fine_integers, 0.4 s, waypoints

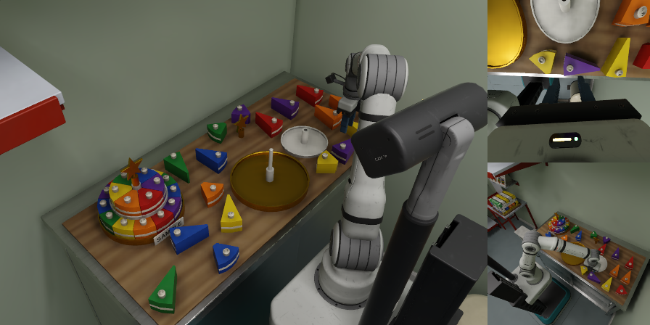R 355 -409 1059, -1 1 -100, 13 -99 -1, 35. Base. Camera -180 646 1941, 51 -53 -68, -72 -69 0
35451,-40906,105854,-31250,-2075,79,3545,0,0,0

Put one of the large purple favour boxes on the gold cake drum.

35498,-41150,98577,-31343,-2069,-5,3545,2,2,-5
